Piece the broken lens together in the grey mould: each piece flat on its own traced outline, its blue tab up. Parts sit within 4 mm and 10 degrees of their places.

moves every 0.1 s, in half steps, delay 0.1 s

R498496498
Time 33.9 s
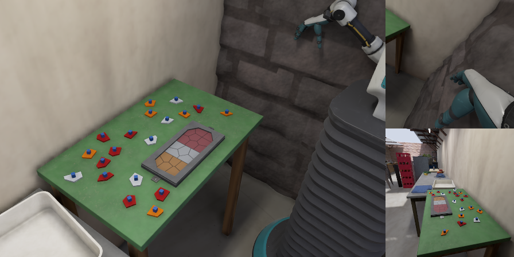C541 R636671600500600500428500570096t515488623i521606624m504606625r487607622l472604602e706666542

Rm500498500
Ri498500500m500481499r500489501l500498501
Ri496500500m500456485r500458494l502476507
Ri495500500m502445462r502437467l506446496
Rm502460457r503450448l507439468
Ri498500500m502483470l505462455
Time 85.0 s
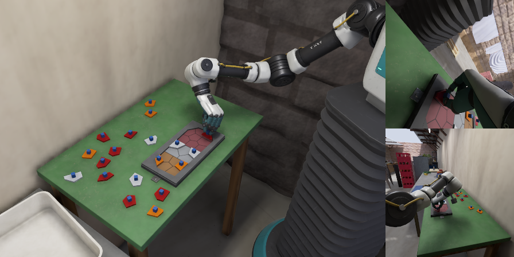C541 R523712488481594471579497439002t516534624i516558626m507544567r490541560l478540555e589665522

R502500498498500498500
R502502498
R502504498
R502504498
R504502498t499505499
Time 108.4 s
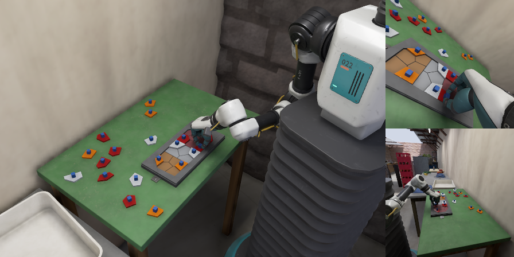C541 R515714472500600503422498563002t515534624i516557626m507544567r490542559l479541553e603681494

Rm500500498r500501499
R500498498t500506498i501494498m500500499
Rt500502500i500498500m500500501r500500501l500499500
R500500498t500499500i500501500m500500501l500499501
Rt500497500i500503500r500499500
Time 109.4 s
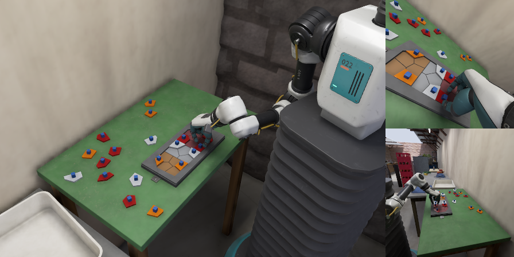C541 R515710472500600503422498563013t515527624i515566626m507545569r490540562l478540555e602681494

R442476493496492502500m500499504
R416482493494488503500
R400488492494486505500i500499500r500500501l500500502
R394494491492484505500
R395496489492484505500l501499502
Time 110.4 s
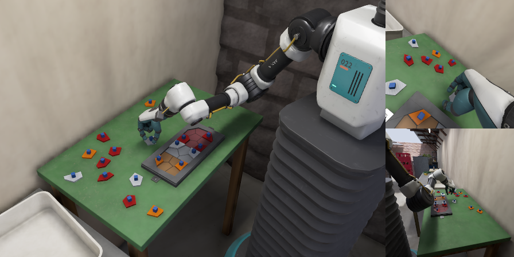C541 R467706468495599490409500542011t515528625i515565626m507544574r490540566l479539559e561673506

R392498491490484505500
R394498491492484505500
R394496491492484505500
R396496491490484505500
R400498492492484503500
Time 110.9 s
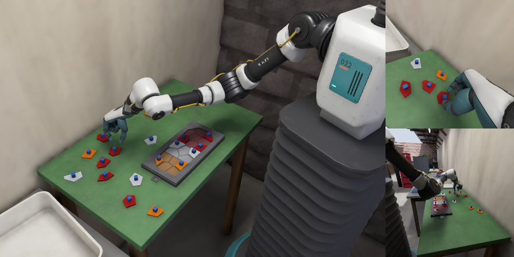C541 R438706466495598480404501527011t515528625i515565626m507544574r490540566l479539559e543668496

R408500492494484503500
R424502492494488503500
R444504493496492504500
R466510493498494502500
R484516495498496502500
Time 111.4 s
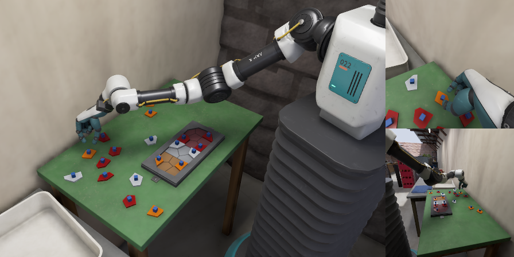C541 R417707464496596473401501517011t515528625i515565626m507544574r490540566l479539559e525656481

R496520496
R502518498
R504514498
R504508498
R504504498
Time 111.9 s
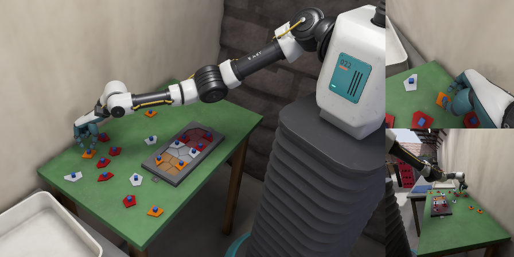C541 R415712464496596472401500516011t515528625i515565626m507544574r490540566l479539559e522653475

hold
hold
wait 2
R506494500
R508494501
R508494501
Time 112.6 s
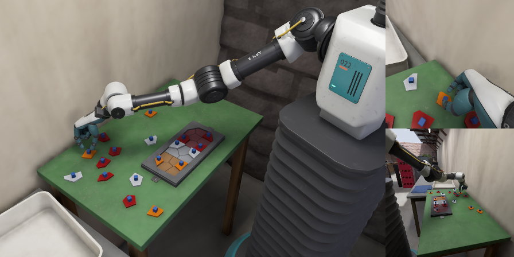C541 R415713464496596472401500516011t515528625i515565626m507544574r490540566l479539559e521653475

R506494500
hold
hold
R504504498
R506516499502498500500
R506520499
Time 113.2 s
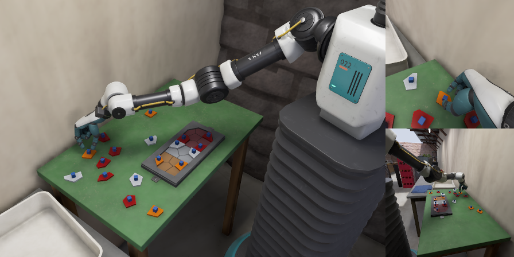C541 R416714464496596472401500516011t515528625i515565626m507544574r490540566l479539559e522653475

R504514498t500505500i501493500
R504506498
R504500500t500505500i501493500
Rt500503500i500498500
Rt501505499i501494498m499500499r500500499l500500499
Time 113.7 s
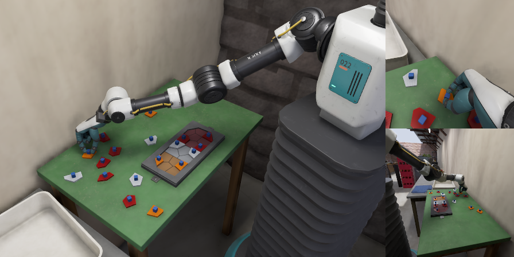C541 R416718464496596473401500515004t515533625i516559626m507544574r490540566l479539559e520651473

Rt501507498i501491497m500500497r500500497l500500497
Ri501492497
R506492499t500508498i501492498m500500497r500500497l501500497
R506480499m500500497r500500497l501501498
R506466500m500500497l501501498
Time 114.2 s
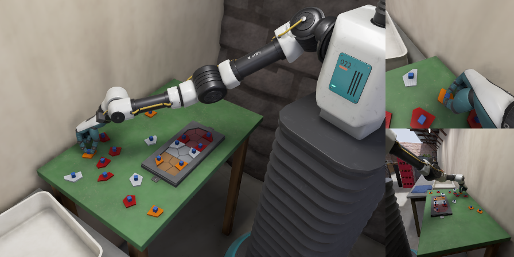C541 R416718464496596473401500515002t515534625i516557625m507544571r491540563l479539556e520651473

R514448499500504502500m500500497r500500497l500500498
R531440495500506502500t501507498m500500497r499501498l500500498
R553450488500510500500m500500497r499501498l500501498
R568466484500512500500l500501499
R582480479498516500500m500501498r500501499l500501499
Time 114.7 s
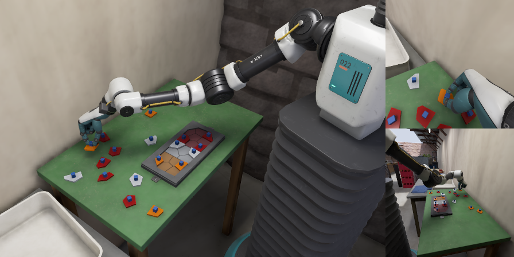C541 R421707463494596474402499519002t515534625i516557626m507544566r490541559l479540553e529660483

R592490478498518500500t501508497r500501499
R600496476500520500500
R600498476500520500500
R600498474500520500500
R600498474500520500500
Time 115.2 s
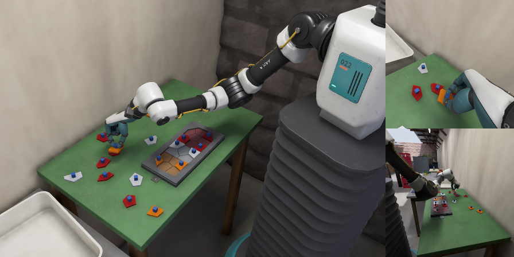C541 R445705458489596475407499536002t515534624i516557626m507545564r490542558l478541552e547672493

R600498476500520500500
R600500476500520500500
R596500476500520500500
R592498476500520500500
R578500478500516498500
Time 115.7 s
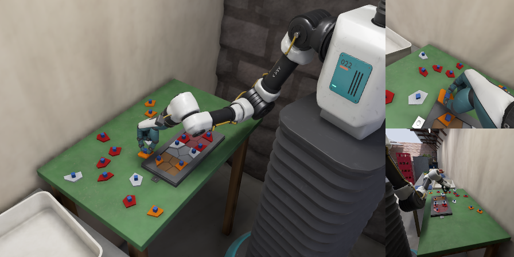C541 R471704452483596478415498553002t515534624i516557626m507545564r490542558l478541552e567681490

R562504481500512498500
R541512487500508500500
R525516492500506500500
R512520495
R506522497
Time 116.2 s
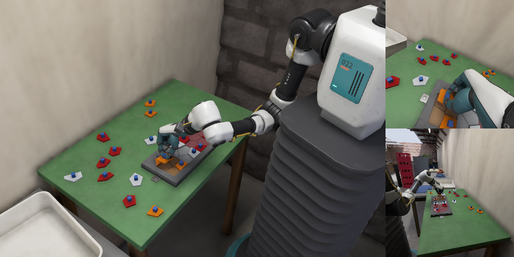C541 R485707449481596479421498562002t515534624i516557626m507545564r490542558l478541552e582685481

R502520498
R500514498
R500506496
hold
hold
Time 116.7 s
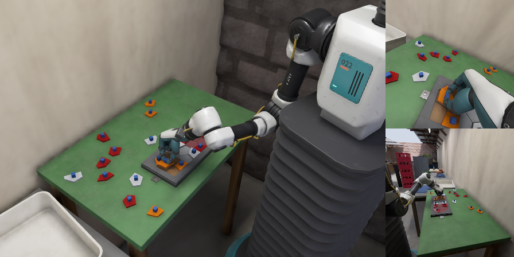C541 R486711449481596479421498562002t515534624i516557626m507545564r490542558l478541552e583685480

hold
hold
R500498498
R498500498
R496500498
R498498498
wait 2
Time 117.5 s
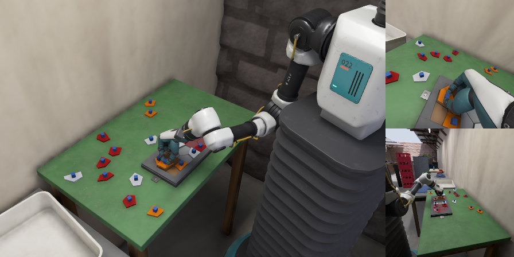C541 R485712449481596479421498562002t515534624i516557626m507545564r490542558l478541552e583685480

R502500498502502500500
R500502498504504500500
R500506498502504500500
R500506498
R498506498
R496502498
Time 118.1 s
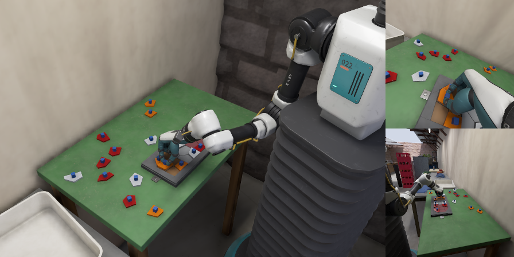C541 R485713449481596481423497564002t515534624i516557626m507545564r490542558l478541552e583685479

R496500498
R498500498
hold
hold
Rt501505499i501494498
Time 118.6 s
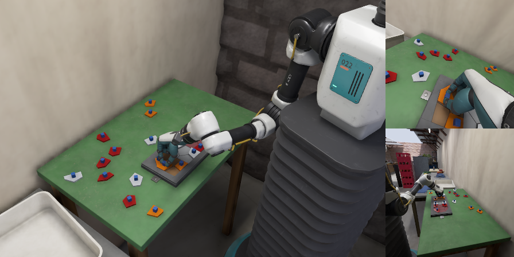C541 R484714449481596481423497564002t515534624i516557626m507545564r490542558l478541552e583685479

R502500498t500502500i500498500
Rt500499500i500501500
R502496498t500497500i500503500
R500484500t500496500i500504500
R498472500t500501500i500500499
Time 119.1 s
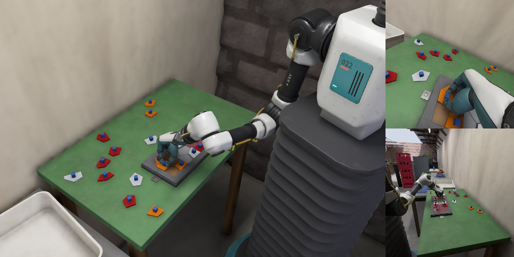C541 R485714449481596481423497564005t515532624i516558626m507545564r490542558l478541552e583685479

R490468505t500496500i499507500m500499503r500500502l500499502
R479470512502502498500t500498500i499506500m500499505r500499504l500500503
R458476527502506496500m500501504l500499503
R435480539504508496500m500501504r500500504l500500503
R420488548504510494500m500500502
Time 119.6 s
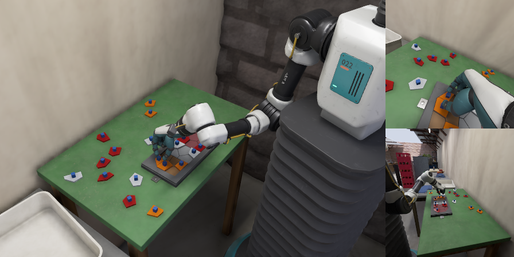C541 R480708452482597482424498565012t514528624i515565626m507544569r490541561l478541555e575684482

R416494549504510494500m500500502r500500502l500500502
R415496551504510494500m499500502r500500502
R417496551504510494500l500500501
R417494551504510496500m500500502r500499501l501500501
R415494551504510496500r500499501
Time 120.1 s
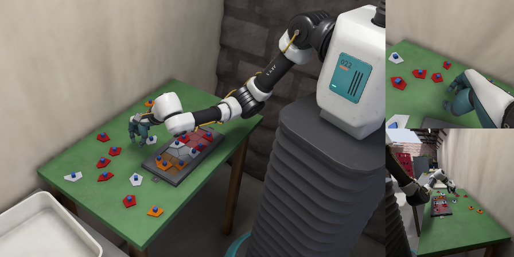C541 R457707465486598487430499571012t514528624i515566626m506545572r490541565l478540558e554677488

R417496551504510494500m500499501
R417496551504510494500m500499501l500499501
R422496550504508496500
R428496544504508496500
R441498537504506498500
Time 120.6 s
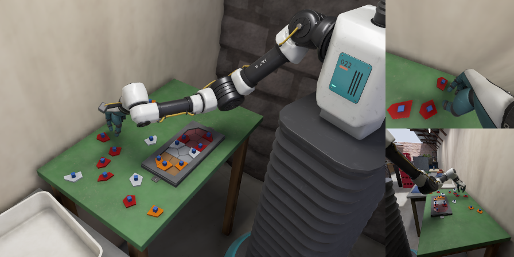C541 R435707479490599491436500577012t514528624i515566626m506544574r490540566l478539559e535666483

R456500526504504498500
R475508516502504500500
R487512507
R498516502502500500500
R502514500
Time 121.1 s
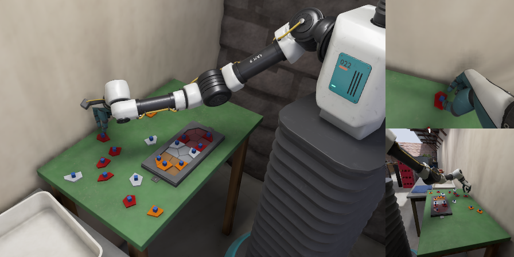C541 R424709486492599493440500580012t514528624i515566626m506544574r490540566l478539559e524656475

R504512498
R504508498
hold
R504498500
hold
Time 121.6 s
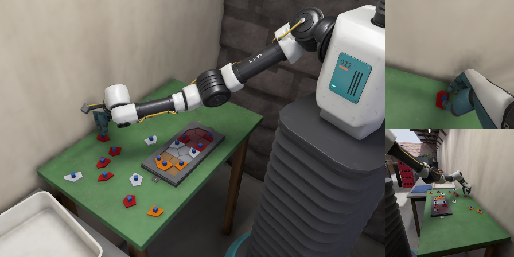C541 R423713486492600494440500580012t514528624i515566626m506544574r490540566l478539559e524655474

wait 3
R506494500
hold
R506494500
hold
hold
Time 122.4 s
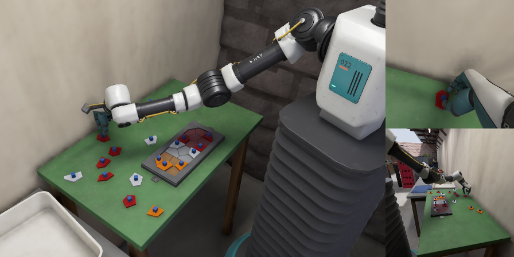C541 R424713487492600494440500580012t514528624i515566626m506544574r490540566l478539559e524656474

hold
R504506498
R504516498498502502500
R504518498
R502514498t501505500i501493500
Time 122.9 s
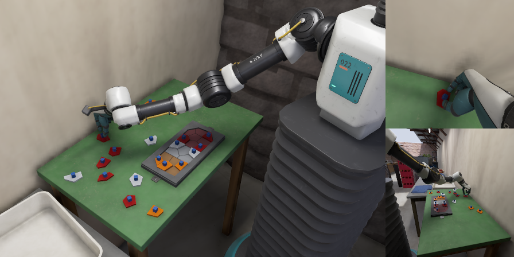C541 R424715487492599494440500580012t514528624i515566626m506544574r490540566l478539559e524656473

R502508498
Ri501493499
R504496500t500504500
Rt500501499i500497499
Rt500505498i500494498m500500499r500500499l501500499
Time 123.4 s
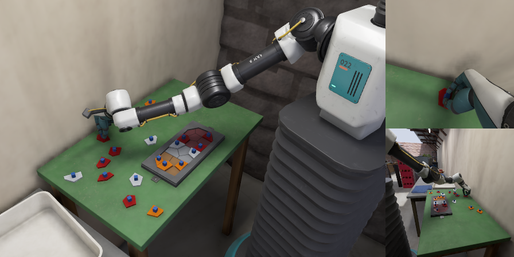C541 R424718486491599493440500580003t515533625i516559625m506544574r490540566l478539559e523655472

Rt501506498i501492498m500500497r500500497l501500497
R504494500
R504480500m500500497r500500497l500500497
R506464499i501494498m500500497r500500497l500500498
R518448499500498500500m500500497l500501498
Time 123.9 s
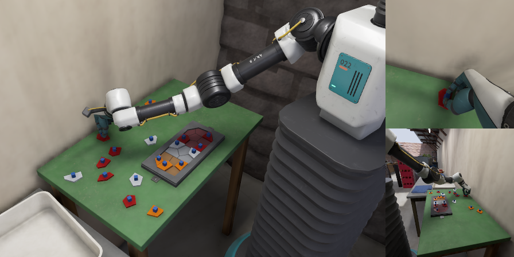C541 R424716486491599493440500580002t515533624i516557625m507544570r490540562l479539556e524655473

R534442499m500500497r500500497l501501498
R554450498500496500500
R573466494500494500500t500506498m500500497r500501498l500501498
R589480493500492500500
R605490493500492500500
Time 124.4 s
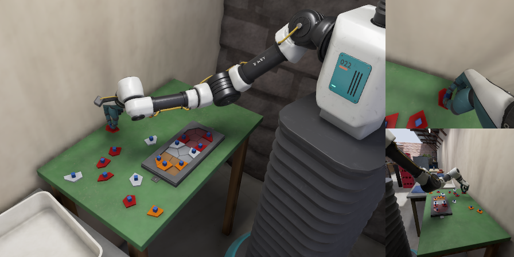C541 R436705486491599493438499578002t515533624i516556625m507544566r490541559l479541553e534664486

R615496491502490498500m500501499r499501499
R619498492500490498500
R619498490500490500500
R619498492500490500500
R619498490500490498500
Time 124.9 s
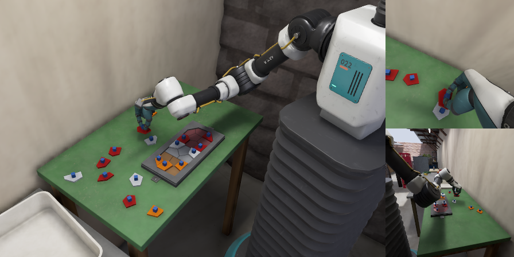C541 R466704484491599494431498572003t515533624i516556625m507545565r490541558l478541552e554668509

R617498490500490498500
R617500490500490500500
R617500490500490500500
R615500489500492498500
R609500489500492498500
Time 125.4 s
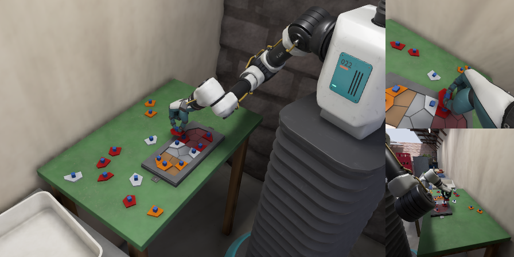C541 R497704482491599493425498566003t515533624i516556625m507545565r490541558l478541552e574664526

R595500490500492500500
R575504492500494500500
R553508492502496500500
R533514493
R516520495500498498500
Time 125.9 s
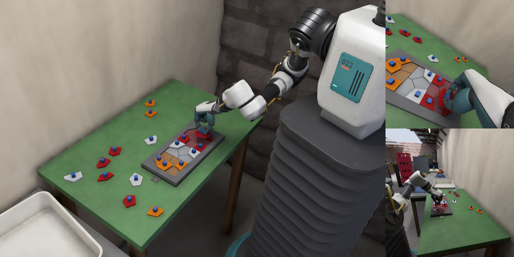C541 R517705481491599493421497562003t515533624i516556625m507545565r490542558l478541552e600667523

R506522497
R500520496
R500516496
R498508496
hold
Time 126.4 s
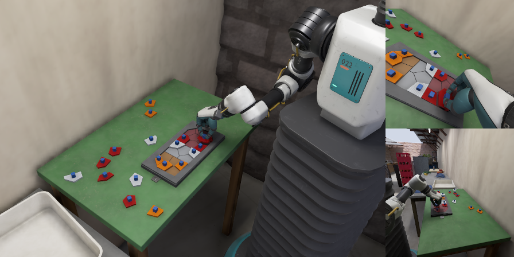C541 R519711481492599493421498561003t515533624i516556625m507545565r490542558l478541552e605668519

hold
R500498498
hold
R500500498500502502500
R496506498500504502500
R496510496500506500500
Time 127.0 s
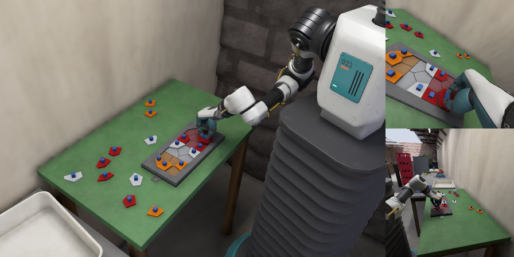C541 R519711481492599493421498561003t515533624i516556625m507545565r490542558l478541552e605668519

R496508496
R500506496
R504506496
R506504497
hold
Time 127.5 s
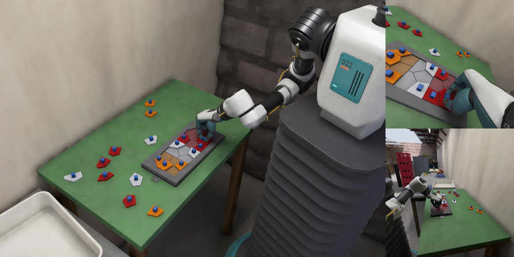C541 R518714481491599493423498564003t515533624i516556625m507545565r490542558l478541552e606670517

R502500496
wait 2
Rt501505499i501495498r500501500
Rt500502500i500498500
Rt500499500i500501500r500499500
R498496496t500497500i500503500r500499500
R498484498t500495500i499504500
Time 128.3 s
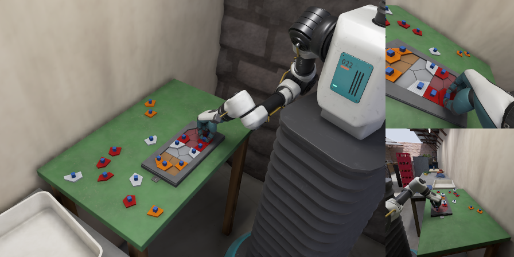C541 R519714481491599493423498564004t515532624i516558625m507545565r490541558l478541552e607670516

R498470498
R492466505500506502500t500499500i499505500m500500502r500500502l500499502
R479470514498516502500m500499506r500499504l500499504
R464476527498526500500t500500501l500499503
R453480536498534500500i500502500m499501504
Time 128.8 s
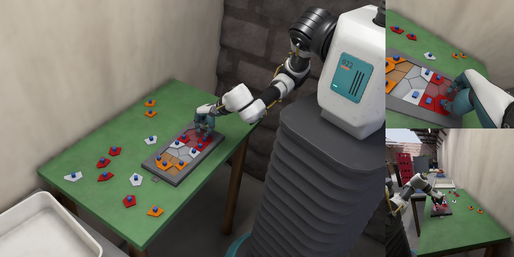C541 R516708483490599492428498569010t515529624i515564625m507544569r490540561l478540555e601668521

R447488540498538502500m500500502r500500502l500500502
R444494542500540502500m500500502r500500502
R446496542500540502500m500500502r500500502
R449496540500538502500m500500502r500500502l501500502
R449496540500538502500r500500502
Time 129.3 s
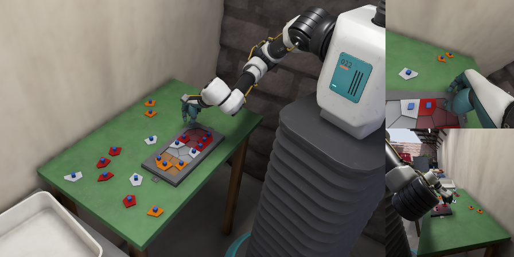C541 R502706495486599495456498590012t515528625i515566625m506544572r490540564l478540557e576656534

R447496540500538502500r500500502
R446496542498538502500m500499501l500499501
R446498542498538502500
R446498542500540502500
R447498540500540504500
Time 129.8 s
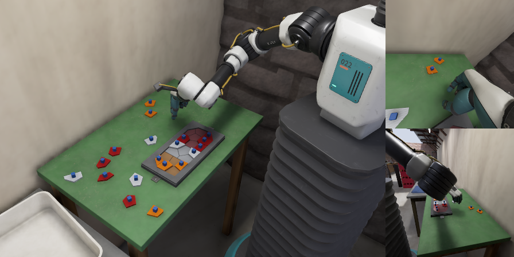C541 R487706507483599499490499599011t515528625i515566625m507543574r490540566l478539560e559646535

R449496540502538504500
R448496542502538502500
R446498542502538502500
R449498540500536504500
R455500536500532504500
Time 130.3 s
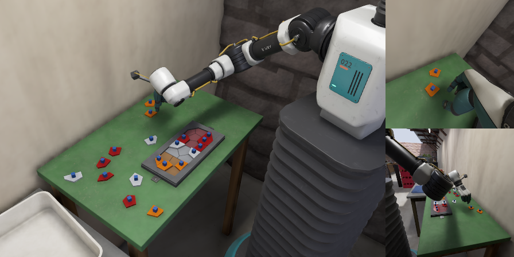C541 R473706519482598505525499597011t515528625i515566625m507543574r490540566l478539560e550654525

R463502531502528504500
R476510520502520502500
R485514511502512502500
R496516504
R500516500
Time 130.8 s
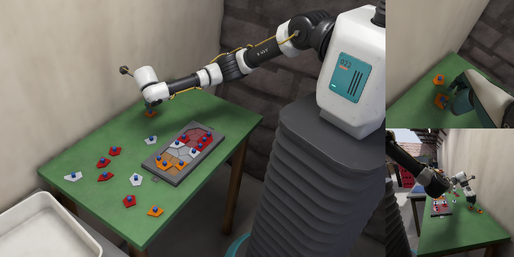C541 R465709525482598509544500590011t515528625i515566625m507543574r490540566l478539560e543658513

R502514498
R502510498500500500500
hold
hold
hold
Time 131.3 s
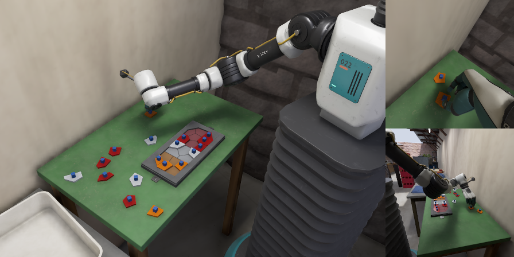C541 R465713525482598509544500590011t515528625i515566625m507543574r490540566l478539560e543660511

hold
hold
R500498498
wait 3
R502508498
R504518496
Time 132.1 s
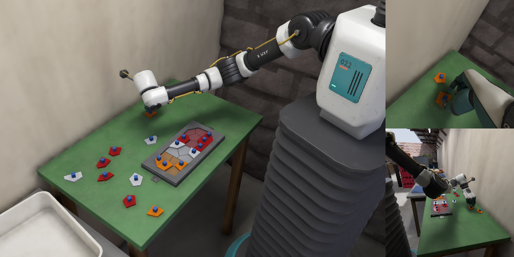C541 R465713525482598509544500590011t515528625i515566625m507543574r490540566l478539560e543660510

R504520496
R502514498t500507499i500495500
R500508500
R502502500i500495500
R502498498t501500500i500498500
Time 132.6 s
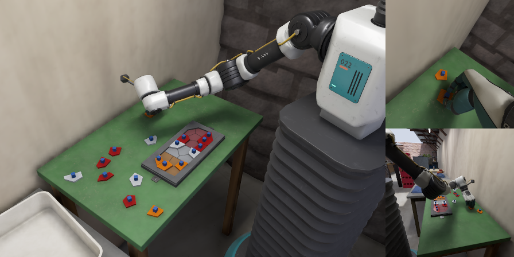C541 R465718525482598509544500590005t515533624i515562626m507543574r490540566l478539560e543662508

Rt501504499i501495499m500500499r500500499l501500499
Rt501506498i501493498m500500497r500500497l501500497
hold
R500494500t500506498i501494498m500500497r500500497l501500497
R502482498t500506499m500500497r500500497l501501498
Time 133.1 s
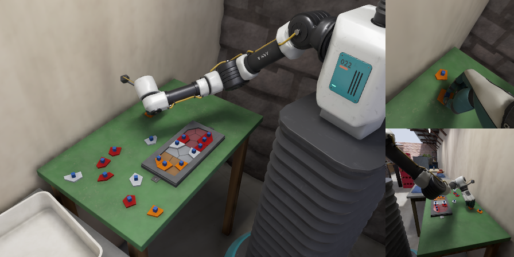C541 R465718525482598509544500590001t516535624i516559625m507543572r490540563l479539557e543663507

R502466496500498500500m500500497l501501498
R505450488500490500500m500500497r500500497l500500498
R510442479500478500500
R513450469500468500500m500500497r500501498l500501498
R515466465500464500500
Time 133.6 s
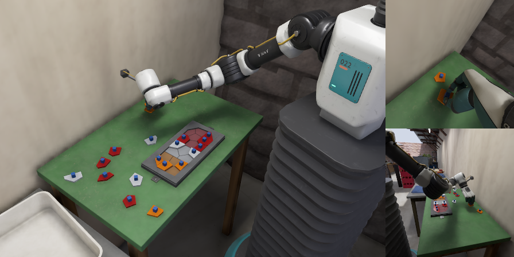C541 R466709523481598508536500593001t515535624i516559625m507543568r490540560l479540554e545659514

R513482463500462500500
R513492461500462500500t501506498m500501499r500501499l500501499
R513496461500462500500
R513498463500462500500
R511498463500462500500
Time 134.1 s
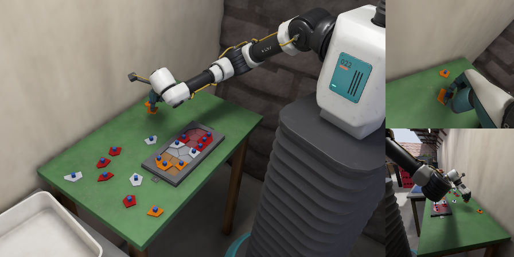C541 R469705513479598501503499600001t515536624i516559625m507544565r490541558l478541552e551656523

R511498461500460500500
R511498461500462500500
R513498461500462500500
R513498461500462500500
R511496461500462500500
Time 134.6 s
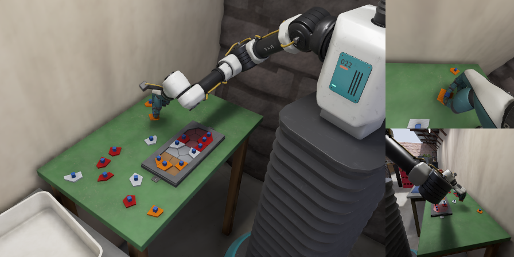C541 R472705503480598494468499595001t515536624i516559625m507544565r490541558l478542552e556653529

R511496461500462500500
R511498461500460500500
R511498461500462500500
R511498461500462502500
R511498461500462502500
